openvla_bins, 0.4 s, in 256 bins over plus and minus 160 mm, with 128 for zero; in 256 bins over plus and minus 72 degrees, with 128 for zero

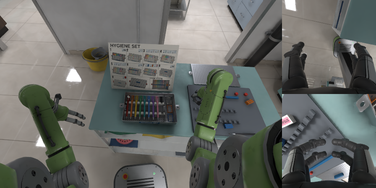R 351 53 793, 8 46 88, -70 -61 38, 13, tips 18 -14 131, 18 15 131, -18 14 130, -18 -14 131. L -367 143 677, 0 54 84, 100 -8 5, 126, tips 18 74 147, 18 -74 147, -18 -74 147, -18 74 147. Base. Head -6 57. Camera 1635, 0 -54 -84

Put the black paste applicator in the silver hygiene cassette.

201 167 104 126 141 157 27 128 128 128 128 128 128 128 128 128 128 128 128 128 128 128 128 128 128 255 128 128 128 128 128 128 128 128 128 128 128 128 128 128 128 128 128
